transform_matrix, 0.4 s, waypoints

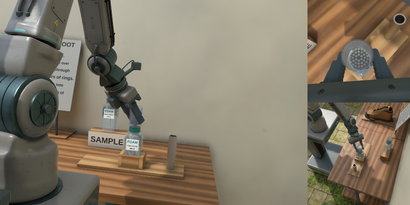R 517 -134 169, 46 -39 -80, -66 -75 -1, 41. Base. Camera -476 -312 396, 98 12 -17, 14 -99 8
matrix: 0.591 -0.664 0.458 0.517 -0.534 -0.748 -0.394 -0.134 0.604 -0.012 -0.797 0.169; gripper: 0.041
base: 0.000 0.000 0.000

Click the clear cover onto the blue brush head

matrix: 0.588 -0.670 0.453 0.517 -0.532 -0.743 -0.407 -0.135 0.610 -0.002 -0.793 0.159; gripper: 0.031
